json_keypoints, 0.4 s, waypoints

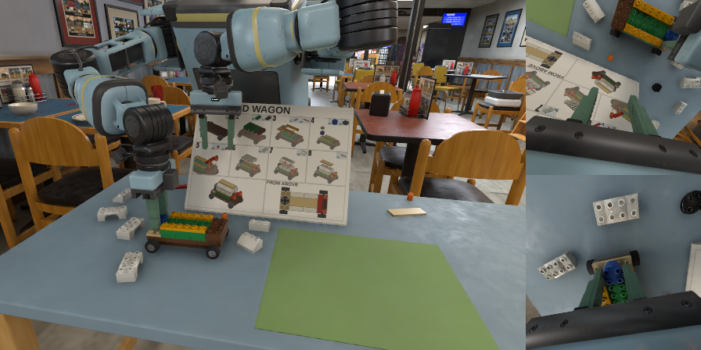R 494 -12 57, 0 0 -100, -98 -21 0, 30. L 338 54 191, 1 -1 -100, 34 -94 1, 49. Base. Camera 982 383 401, -88 -29 -37, -32 95 2
{"right": {"points": [493.4, -11.7, 176.9, 518.2, -6.9, 57.0, 469.1, -17.2, 56.9]}, "left": {"points": [337.4, 54.9, 311.0, 349.9, 21.8, 191.3, 326.7, 86.5, 190.8]}, "base": [0.0, 0.0, 0.000]}

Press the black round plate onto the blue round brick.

{"right": {"points": [493.2, -12.0, 176.8, 526.1, -5.6, 56.8, 460.4, -19.4, 56.8]}, "left": {"points": [337.9, 54.8, 311.5, 350.5, 21.7, 191.8, 327.3, 86.4, 191.2]}, "base": [0.1, 0.0, 0.000]}
